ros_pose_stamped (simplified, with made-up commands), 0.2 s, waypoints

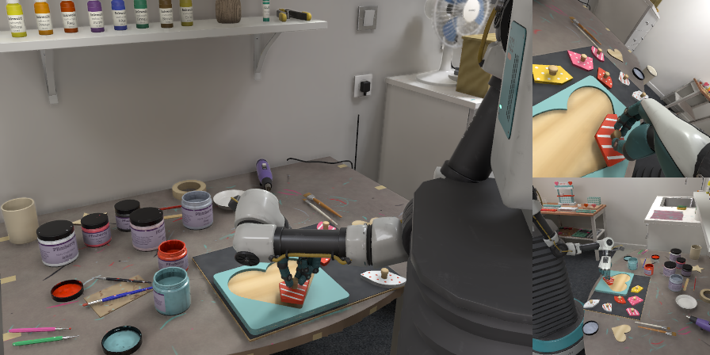R 368 -296 62, 0 0 -100, -62 -79 0, 10, tips 15 33 125, 23 60 125, 6 57 125, -10 41 62, -21 40 57. Base. Camera 179 563 675, 26 -88 -40, -96 -28 -1
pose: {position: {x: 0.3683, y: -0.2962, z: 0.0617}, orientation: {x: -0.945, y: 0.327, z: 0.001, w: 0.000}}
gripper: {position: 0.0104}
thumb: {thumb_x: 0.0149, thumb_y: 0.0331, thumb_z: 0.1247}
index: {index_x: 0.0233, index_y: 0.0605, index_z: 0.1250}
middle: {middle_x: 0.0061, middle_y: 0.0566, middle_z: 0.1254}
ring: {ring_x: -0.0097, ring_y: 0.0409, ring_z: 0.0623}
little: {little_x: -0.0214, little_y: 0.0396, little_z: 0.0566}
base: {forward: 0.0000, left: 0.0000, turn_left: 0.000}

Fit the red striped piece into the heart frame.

pose: {position: {x: 0.3696, y: -0.2971, z: 0.0550}, orientation: {x: -0.936, y: 0.351, z: 0.001, w: 0.000}}
gripper: {position: 0.0000}
thumb: {thumb_x: 0.0153, thumb_y: 0.0373, thumb_z: 0.1240}
index: {index_x: 0.0238, index_y: 0.0600, index_z: 0.1254}
middle: {middle_x: 0.0059, middle_y: 0.0542, middle_z: 0.1253}
ring: {ring_x: -0.0098, ring_y: 0.0406, ring_z: 0.0634}
little: {little_x: -0.0207, little_y: 0.0395, little_z: 0.0580}
base: {forward: 0.0000, left: 0.0001, turn_left: 0.000}
